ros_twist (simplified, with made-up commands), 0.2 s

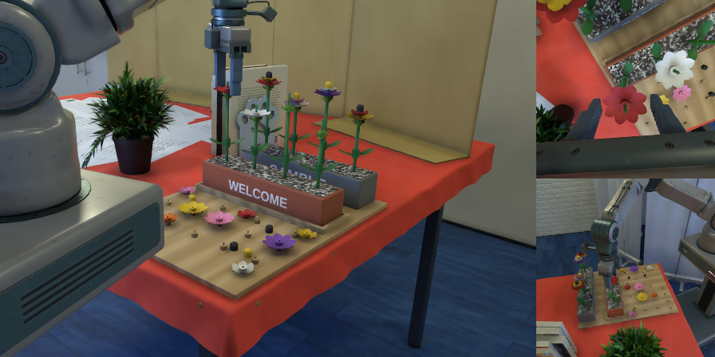R 627 26 234, -1 -1 -100, -61 -79 1, 62. Base. Camera -351 -485 442, 86 37 -34, 40 -91 4

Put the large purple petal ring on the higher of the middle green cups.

twist: {linear: {x: -0.013, y: -0.015, z: 0.139}, angular: {x: 0.00, y: 0.00, z: 0.00}}
gripper: {position: 0.062}
cmd_vel: {linear: {x: 0.000, y: 0.000}, angular: {z: 0.00}}
